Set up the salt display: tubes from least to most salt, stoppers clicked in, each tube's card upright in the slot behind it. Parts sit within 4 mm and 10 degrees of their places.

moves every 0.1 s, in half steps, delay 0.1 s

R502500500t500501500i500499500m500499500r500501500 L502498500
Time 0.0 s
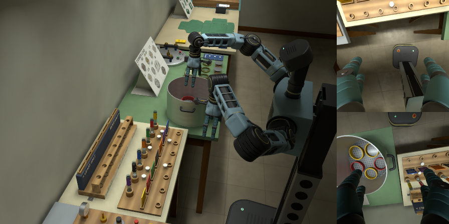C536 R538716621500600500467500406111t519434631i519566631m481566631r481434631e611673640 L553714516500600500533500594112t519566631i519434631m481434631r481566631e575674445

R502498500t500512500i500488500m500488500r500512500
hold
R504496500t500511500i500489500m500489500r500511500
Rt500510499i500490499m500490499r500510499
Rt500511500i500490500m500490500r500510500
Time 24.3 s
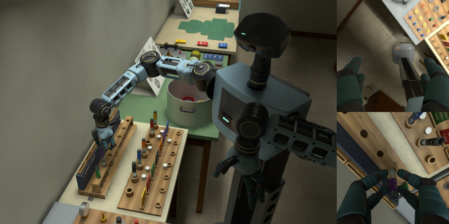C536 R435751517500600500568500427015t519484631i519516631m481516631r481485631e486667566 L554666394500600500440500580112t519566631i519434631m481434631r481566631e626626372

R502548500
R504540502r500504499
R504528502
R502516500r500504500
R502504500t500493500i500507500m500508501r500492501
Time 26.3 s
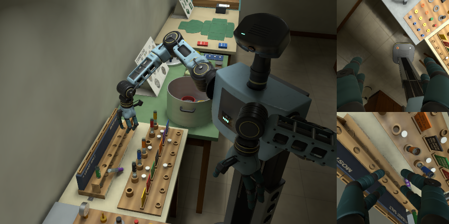C536 R458748556498600501567502426029t519477631i519522631m481523631r481478631e514651589 L553666394500600500440500580112t519566631i519434631m481434631r481566631e626626373

R569494621
R569494621
R571496621500502498500
R571496621e571482506
R571494621e569490505
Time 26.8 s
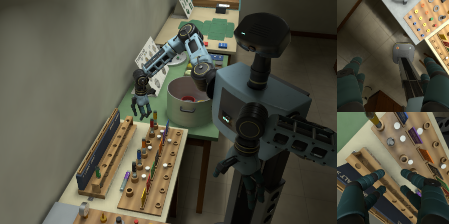C536 R474747584499600500566501425029t519477631i519522631m481523631r481478631e534642592 L553666394500600500440500580112t519566631i519434631m481434631r481566631e626626372

R571494621e565498503
R569504617502502498500e553506502
R564522612e537520504
R552540589
R532552555
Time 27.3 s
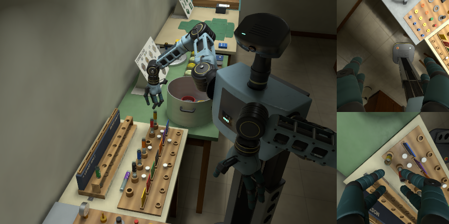C536 R487748607500600500566500425029t519477631i519522631m481523631r481478631e543644593 L554666394500600500440500580112t519566631i519434631m481434631r481566631e626626373

R515548525
R505530508
hold
hold
hold
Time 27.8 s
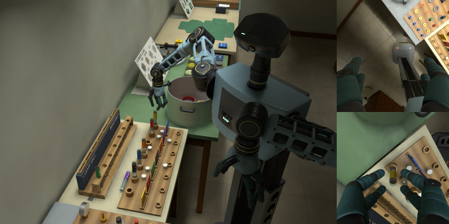C536 R491756614500600500566500424029t519477631i519522631m481523631r481478631e542648594 L553666394500600500440500580112t519566631i519434631m481434631r481566631e626626373

hold
R502516498
R502534498498502500500
R502546498
R500546500
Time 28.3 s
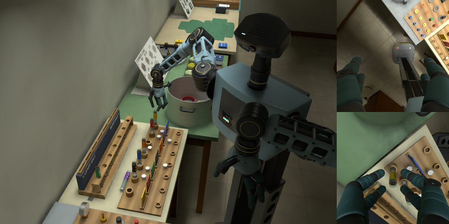C536 R491759614500600500565500424029t519477631i519522631m481523631r481478631e541650594 L554666394500600500440500580112t519566631i519434631m481434631r481566631e626626373

R500536500
R502522500t500504500i500494500m500495500r500505500
R502512498e498510500
Rt500504500e506510501
Rt500504500i500497500m500496500r500504500
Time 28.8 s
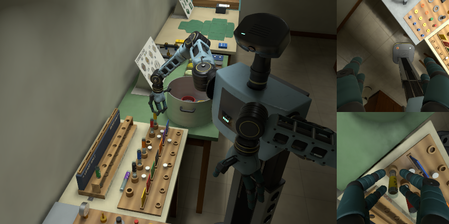C536 R491766614500600499565499424022t519480631i519519631m481520631r481481631e538654595 L553666394500600500440500580112t519566631i519434631m481434631r481566631e626626373

R502496500t500503499i500495498m500495499r500505499
R502480500t500502500i500499500m500498500r500502500
R502456500t500502500i500495499m500496499r500504499
R502428498t500504499i500492497m500491497r500509497
R502408496t500507497i500488495m500487495r500513495
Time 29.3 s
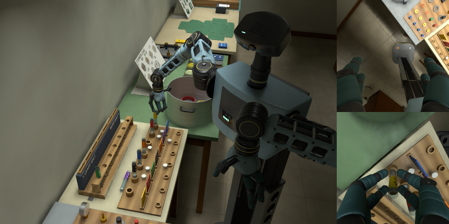C536 R491762614500600500565500424013t519485631i519514630m481517631r481484631e541651594 L553666394500600500440500580112t519566631i519434631m481434631r481566631e626626372

R497388488t500499501i500503501m500499500r500501500
R489376477e540436484
R473380455t500496502e528442483
R456396430500498500500m500498500r500501500e510452485
R442428408e483464490
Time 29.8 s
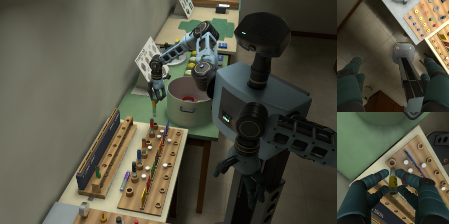C536 R489741611500600500565500424012t519485631i519513630m481517631r481483631e547640592 L554667394500600500440500580112t519566631i519434631m481434631r481566631e625626372

R430458391498496500500m500497500e459480494
R425482381i500501500e441496498
R422496378r500502499e430506500
R424502377498498500500m500497499r500503499e424516500
R425504379e417522497
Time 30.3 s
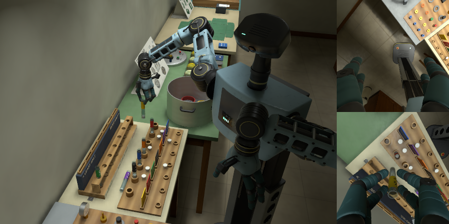C536 R472732586500600500566500425014t519485631i519515631m481516632r481483632e535637591 L553666394500600500440500580112t519566631i519434631m481434631r481566631e626626373

R424504377e413528493
R427504379498498502500m500497499r500504499e408538488
R427504379e412546485
R425504379498496502500m500497498
R425502379m500496498r500504499
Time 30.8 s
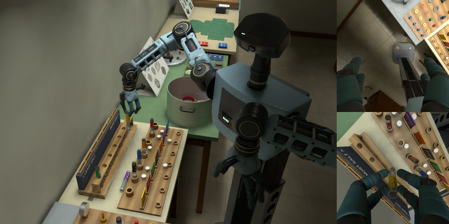C536 R456733561501600500567500426014t519485631i519515631m481516632r481483631e516645588 L553667394500600500440500580112t519566631i519434631m481434631r481566631e626626372

R427506381
R431520387
R439538398500498502500r500505499
R458554430
R480558462r500505498
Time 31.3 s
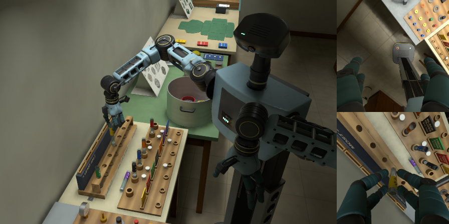C536 R442737540501600500568499427014t519485631i519515631m481516631r481483631e500655581 L553666394500600500440500580112t519566631i519434631m481434631r481566631e626626373

R495544487
Rr500505498
Rm500495499
hold
hold
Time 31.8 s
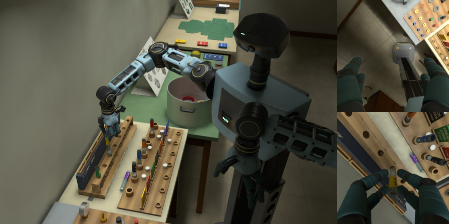C536 R438745535500600500569500427014t519485631i519515631m481516631r481484631e495661577 L554666394500600500440500580112t519566631i519434631m481434631r481566631e626626373

hold
hold
Rm500494498r500505498
hold
hold
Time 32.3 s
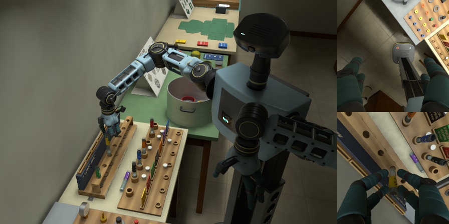C536 R438745535500600500569500427014t519485631i519515631m481516631r481484631e495660577 L553667394500600500440500580112t519566631i519434631m481434631r481566631e626626372

R504504500
R506510499
R506520499m500494498r500506498
R504528500
R504524502
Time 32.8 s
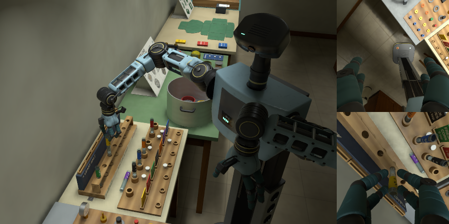C536 R439746534500600500569500427014t519485631i519515631m481516631r481484631e495661577 L553666394500600500440500580112t519566631i519434631m481434631r481566631e626626372

Rr500506499
R502502500
Rm500493498
hold
R502498500
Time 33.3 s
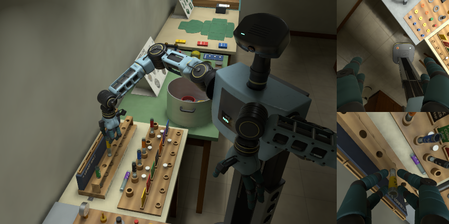C536 R439750535500600500569500427014t519485631i519515631m481516631r481484632e495662576 L553666394500600500440500580112t519566631i519434631m481434631r481566631e626626372

R502508500r500507498
R502528500
R500544502500500498500r500507497
R500552502
R500550502
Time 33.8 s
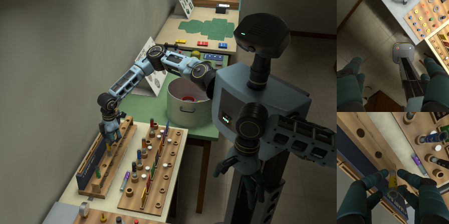C536 R439756535501600500569499427014t519485631i519515631m481516631r481484631e493665575 L553666394500600500440500580112t519566631i519434631m481434631r481566631e626626372

R502540500m500493497
R504526500
R504514500
R504504500t500493500i500507500m500501498r500499498
R502498500m500502498r500498498
